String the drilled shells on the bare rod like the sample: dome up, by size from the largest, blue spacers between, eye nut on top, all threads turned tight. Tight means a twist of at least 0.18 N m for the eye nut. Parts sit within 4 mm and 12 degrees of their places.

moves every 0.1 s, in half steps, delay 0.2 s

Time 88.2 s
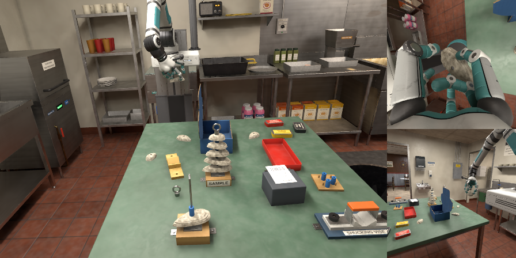C523 R468580624544580541419555478051t500451647i528490649m487483593r482523648l453485647e448460672

R384542529502562502500
R384536535504566504500
R385526539506568502500
R385510541508570501500
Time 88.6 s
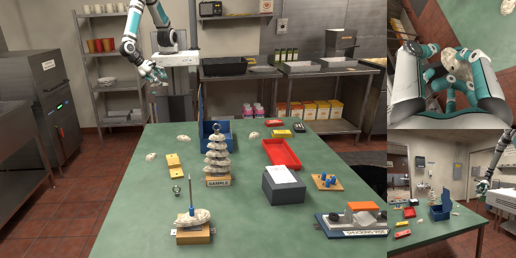C523 R442588628559579516419556517051t500451647i528490649m487483593r482523648l453485647e432459677

R385498543510568499500
R387486547508566497500
R389476549508566497500
R394466554508564497500
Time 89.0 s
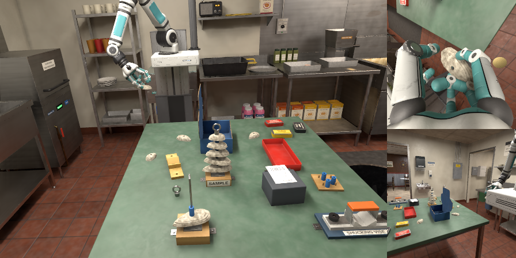C523 R416591636560579488441554559051t500451647i528490649m487483593r482523648l453485647e419459687

R400460558506560496500
R410458559504554494500
R422458556502548494500
R443466545502536496500
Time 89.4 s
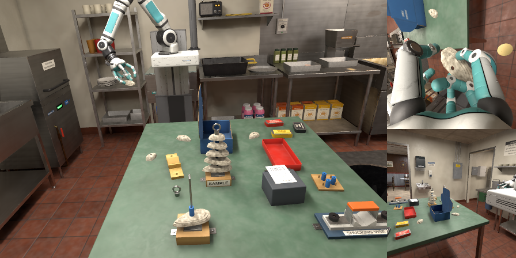C523 R392584648551578464479552583051t500451647i528490649m487483593r482523648l453485647e415455702

R466476531502522498500
R485488513500510500500
hold
hold
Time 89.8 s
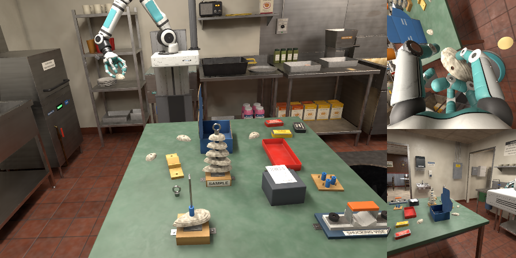C523 R379577658542576451505552585051t500451647i528490649m487483593r482523648l453485647e416453710

hold
hold
hold
R504500500
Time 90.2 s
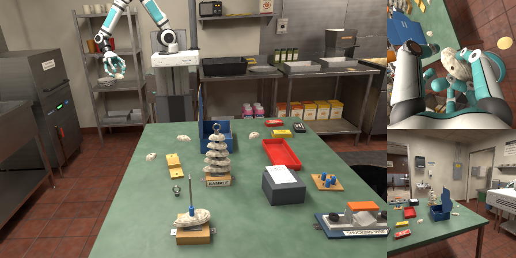C523 R378577658541576450506552585051t500451647i528490649m487483593r482523648l453485647e416453711

hold
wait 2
B500499501
B500495504
B501489508
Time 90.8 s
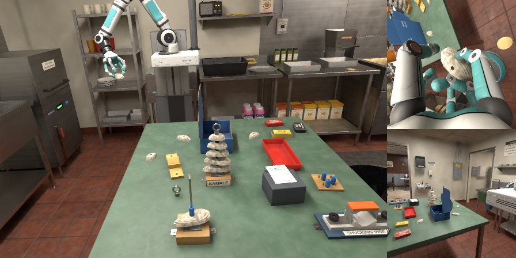C523 R378577658541576450506552585051t500451647i528490649m487483593r482523648l453485647e417453711

B502482513
B503476518
B503470523
R498500500 B504465527
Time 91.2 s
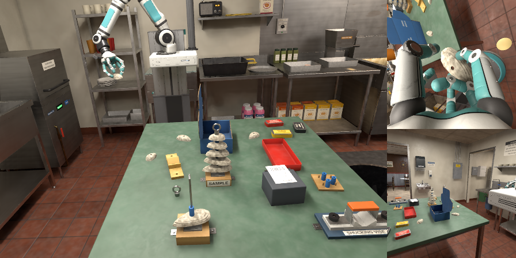C523 R377577656542577451504552585051t500451647i528490649m487483593r482523648l453485647e413453709

B505460530
B506456534
B506451538
B506447541
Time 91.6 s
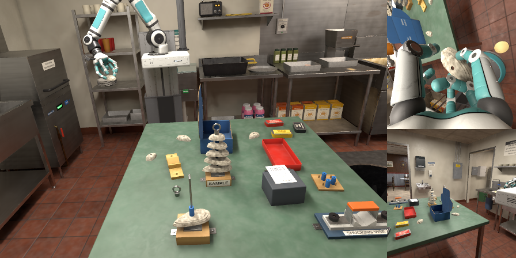C523 R367577647547576456496552585051t500451647i528490649m487483593r482523648l453485647e400453704

B507444543
B508441545
B509438548
B509435550
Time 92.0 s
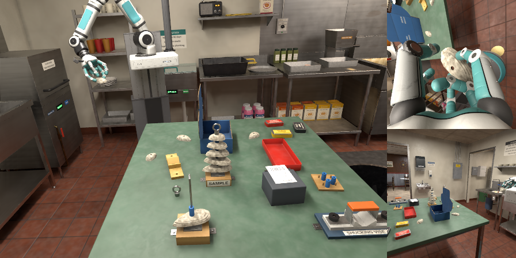C523 R355577633552576462485552584051t500451647i528490649m487483593r482523648l453485647e382453695

B509434550
B509434551
B509433552
B509433552
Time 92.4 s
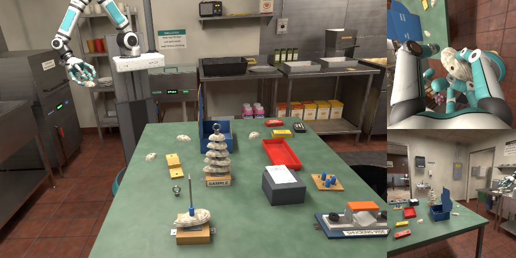C523 R344577614557576471472552581051t500451647i528490649m487483593r482523648l453485647e361453679

B509434550
B509436549
B509438548
B508440547
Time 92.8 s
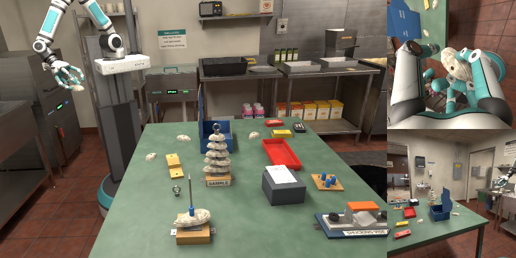C523 R336577596561576479461552576051t500451647i528490649m487483593r482523648l453485647e342453661

B507442544
B507446541
B507450539
B506455536
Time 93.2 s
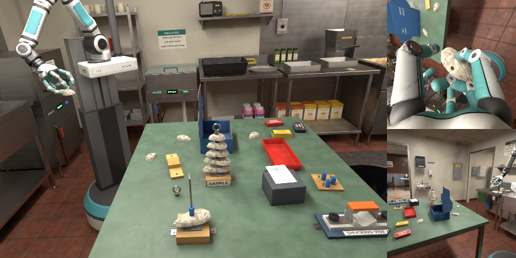C523 R331577576563576488450552570051t500451647i528490649m487483593r482523648l453485647e327453641

B505459531
B504464527
B503470523
B502476519
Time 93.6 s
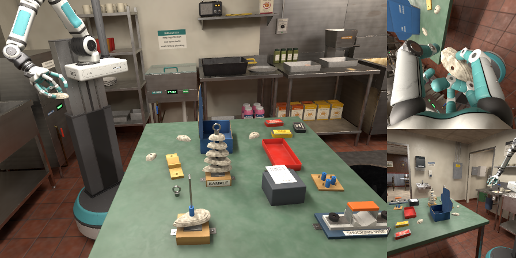C523 R329577560564576495443552564051t500451647i528490649m487483593r482523648l453485647e318453625

R502498504 B502481515
B501487510
B501493505
hold
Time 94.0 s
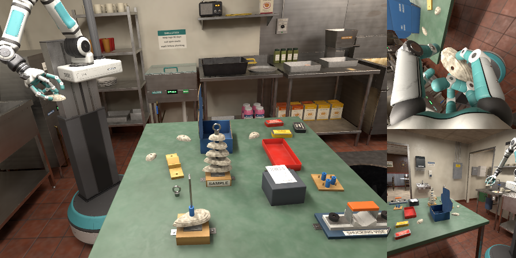C523 R329577551564576499439552560051t500451647i528490649m487483593r482523648l453485647e314453615

hold
hold
hold
hold
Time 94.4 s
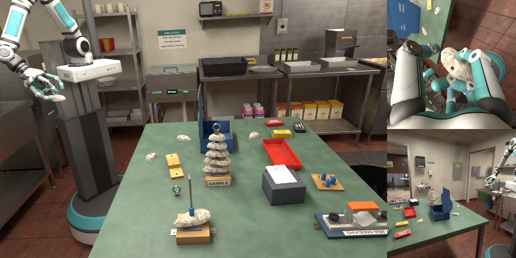C523 R329577551564576500439552559051t500451647i528490649m487483593r482523648l453485647e313453614

B501499501
B504496503
B508492505
B513488508
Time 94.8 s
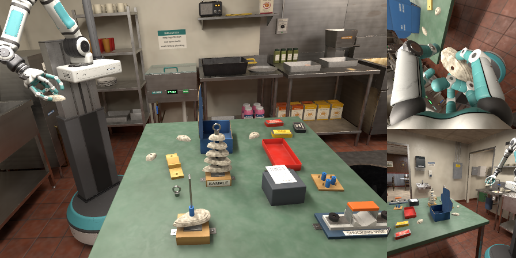C523 R329577550565576500439552559051t500451647i528490649m487483593r482523648l453485647e313453614

B518485512
B522481515
B525477517
B529474519
